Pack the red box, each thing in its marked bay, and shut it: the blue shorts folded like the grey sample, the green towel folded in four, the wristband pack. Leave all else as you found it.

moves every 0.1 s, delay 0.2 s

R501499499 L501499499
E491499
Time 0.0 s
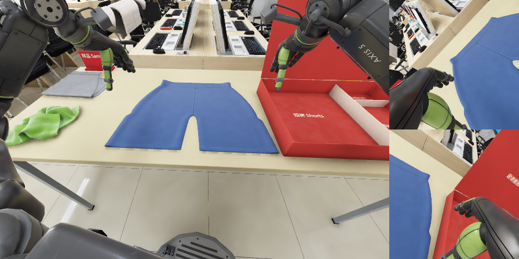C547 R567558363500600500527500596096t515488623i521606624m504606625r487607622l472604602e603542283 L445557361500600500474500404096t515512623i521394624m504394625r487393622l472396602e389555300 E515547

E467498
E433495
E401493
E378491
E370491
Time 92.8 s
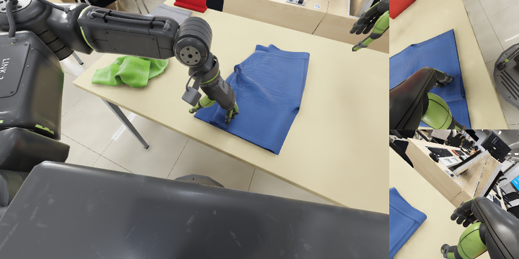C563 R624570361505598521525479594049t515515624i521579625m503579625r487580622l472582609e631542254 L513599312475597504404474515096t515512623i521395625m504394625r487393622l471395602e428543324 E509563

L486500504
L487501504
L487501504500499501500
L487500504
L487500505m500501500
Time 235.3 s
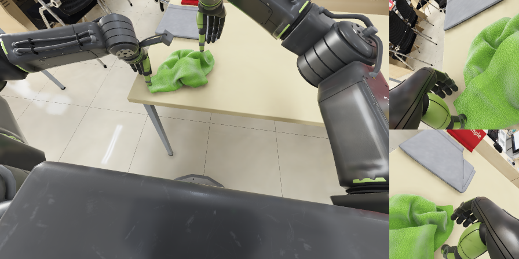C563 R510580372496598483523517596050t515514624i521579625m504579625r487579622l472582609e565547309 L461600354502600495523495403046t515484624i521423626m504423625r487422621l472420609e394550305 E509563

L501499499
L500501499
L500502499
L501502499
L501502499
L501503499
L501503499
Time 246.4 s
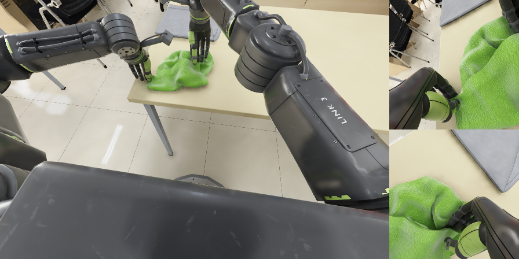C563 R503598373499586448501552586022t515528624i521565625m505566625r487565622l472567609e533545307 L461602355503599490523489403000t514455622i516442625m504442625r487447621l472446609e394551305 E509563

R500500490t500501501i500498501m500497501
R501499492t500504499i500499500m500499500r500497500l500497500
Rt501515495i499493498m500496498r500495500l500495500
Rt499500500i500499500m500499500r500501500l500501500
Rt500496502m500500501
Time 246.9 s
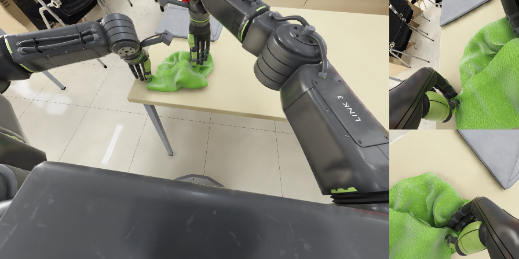C563 R503598370499585448501552585014t515533624i521562625m504561625r487561622l473563609e544547309 L461602355503599490523489403000t514455622i516442625m504442625r487447621l472446609e394551305 E509563

Rt500496502m500501501r500498500l500498500
Rt500497500m500501500r500501500l500501500
Rt500498500
Rt500499500i500499500m500499500r500501500l500501500
R501500498499500500500
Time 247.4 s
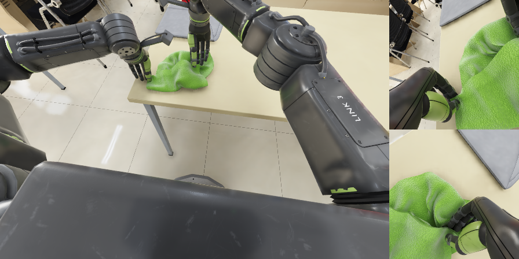C563 R502598369499585448501552585010t515535624i521560625m504560625r487559622l473561609e544547309 L461602355503599490523489403000t514455622i516442625m504442625r487447621l472446609e394551305 E509563

R501501498i500501500m501500500r500496500l500496500
R500501498499500500500t501506498i500498499m500499499r500495500l500495500
R500501498t500501500i500499500m500499500r500497500l500497500
R500500497499500500500t501508498i500496499m500498500r500498500l500498500
R501500497t499501501i500497501m500496501r500495500l500496500
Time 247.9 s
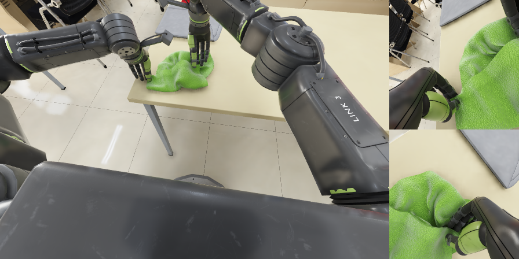C563 R502598369499584446501554584008t515536623i521559625m504559625r487556622l472558609e543547309 L461602355503599490523489403000t514455622i516442625m504442625r487447621l472446609e394551305 E509563

R501499496499500501500t499501501
R501499496t499501501i500497500m500495500r500494500l500495500
Rt500504501i500494500m500494500r500494500l500495500
Rt500505500m500494500l500495500
Rt500507499i500494499m500493499
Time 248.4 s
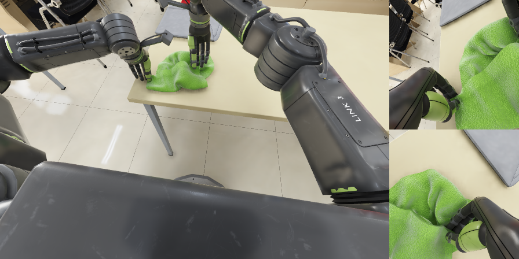C563 R502599368499584445501555584002t515538624i521555625m504555626r487550622l472553609e544548309 L461602355503599490523489403000t514455622i516442625m504442625r487447621l472446609e394551305 E509563

Ri499494498m500496498
Rt502522492i499488496m501493496
Rt503535483i498481492m501489494
Rt505541477i497477489m501487493
hold
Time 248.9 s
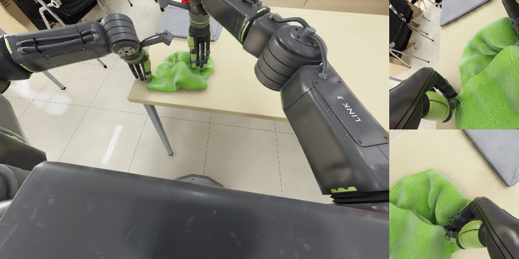C563 R502599368499584445501555584000t516539625i522552626m504552626r487547622l472549609e544548309 L461602355503599490523489403000t514455622i516442625m504442625r487447621l472446609e394551305 E509563

hold
Rt504537479
Rt504537479
R501497500501500500500t503532484i497480491m502494497r500502500l500501500
R501494501503501499500t500517493i497488495m502499499r500503500l500503500e507494501 Le500502501
R502491501506502499500t499495500i499505500m501510501r500510500l499512501e516492501
R503488501508502500500t500494500i501502499m501507501r500505500l500506500
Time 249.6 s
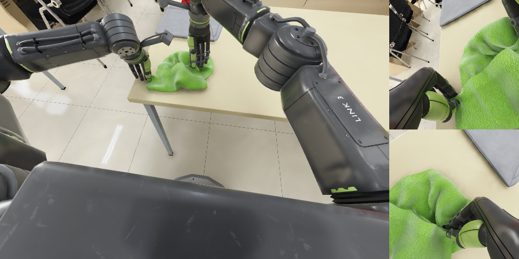C563 R502598368499584446501554584000t516544624i522554627m502547624r487547622l472549609e545548309 L461602355503599490523489403000t514455622i516442625m504442625r487447621l472446609e394551305 E509563

R503486500509502500500t499484500i500509498m501515501r500511500l500512500
R502485499509502500500t498489501i500502498m501509501r500503500l501503500
R502486498509502499500t499487500i500510499m501513500r501508499l500508500
R502486498509502499500t500497500i500502500m500503500r500506500
R502486498509502500500t500492500i500509501m500508500r500509500l500511500
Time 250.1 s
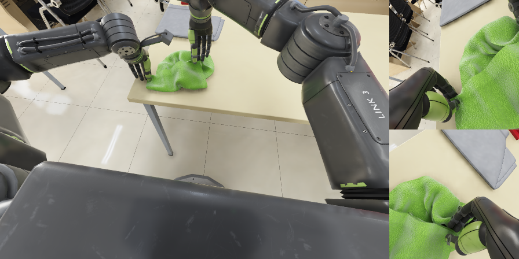C563 R503592369498591458504542591014t515532624i521561625m504561625r487558622l472562609e555543310 L461602355503599490523489403000t514455622i516442625m504442625r487447621l472446609e394552305 E509563

R503486497509502500500t500498500i500503501m499501500l500505500
R503487497509502499500t500491500i500509500m500509500r500511500l500510500
R503488497509502499500t500499500i500501500m500501500r500504500l500502500
R502489497507501500500t500493500i500507500m500507500r500508500l500508500
R502492497505501500500r500505500
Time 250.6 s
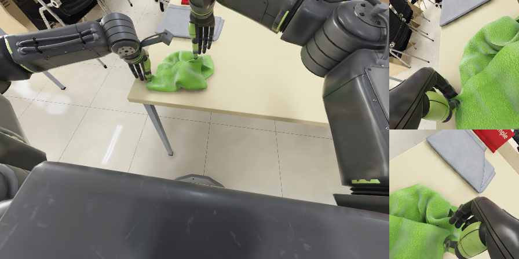C563 R504586369498597475508525596031t515524624i521570626m504570625r487569622l472572610e563539309 L461602355503599490523489403000t514455622i516442625m504442625r487447621l472446609e394552305 E509563

R502496498
hold
hold
R501500501l501499500
R501501504499500500500t501502500i500499500r500498500l501498500
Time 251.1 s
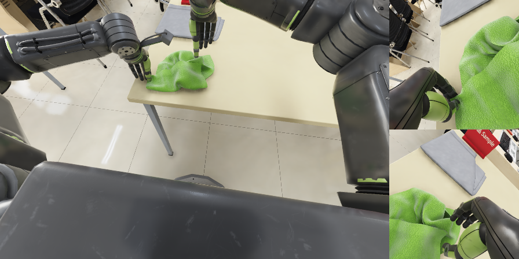C563 R505583368498598483510517598044t514517624i521577626m504577625r487577622l472580610e567537309 L461602355503599490523489403000t514455622i516442625m504442625r487447621l472446609e394552305 E509563

R502502506497500500500i500498500m500498500l500498500
R502503507496501501500t500501500i500499500m500499500r500497500l500497500
R502504508496501501500t500507499i500496499m500498499
R502505508496501500500t500504500i500496500m500496500r500497500l500497500
R502506506496501500500t501509499i500494499m500497500
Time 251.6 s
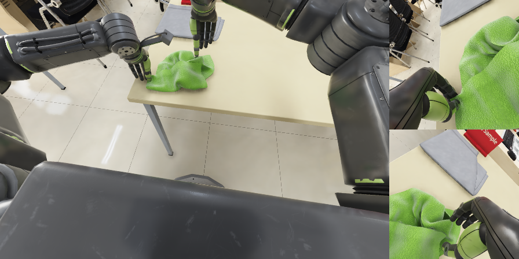C563 R505584371498598479511521597042t515519624i521575626m504575625r487575622l472577610e564538309 L461602355503599490523489403000t514455622i516442625m504442625r487447621l472446609e394552305 E509563

R502506505496501501500t500502500i500497500m500497500r500496500l500497500
R502507503495500501500t500505499i500497499l500497500
R502507502495501501500t501512497i500493499m500496499r500497500l500496500
R501507501496501501500t500501500i500499500m500499500
R500507500496501501500t500507499i500496500m500497500r500498500l500498500
